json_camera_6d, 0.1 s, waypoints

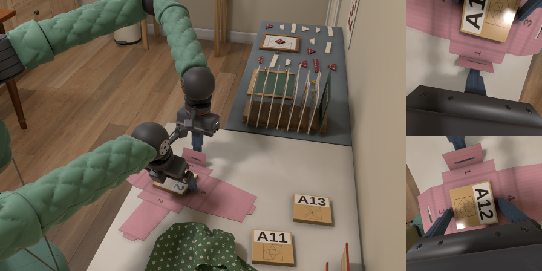R -77 119 1125, 20 51 84, 89 27 -38, 107. L -17 40 1209, -2 84 55, -88 -27 38, 0. Camera 765, 0 -82 -58
{"right": {"position": [-0.077, 0.119, 1.125], "rotation": [0.418, -0.817, 0.396, 0.885, 0.268, -0.380], "gripper": 0.107}, "left": {"position": [-0.017, 0.040, 1.209], "rotation": [-0.471, 0.473, -0.745, -0.882, -0.272, 0.384], "gripper": 0.000}}

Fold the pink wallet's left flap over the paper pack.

{"right": {"position": [-0.077, 0.124, 1.130], "rotation": [0.418, -0.815, 0.400, 0.886, 0.268, -0.378], "gripper": 0.107}, "left": {"position": [-0.017, 0.057, 1.218], "rotation": [-0.471, 0.508, -0.721, -0.882, -0.274, 0.383], "gripper": 0.000}}
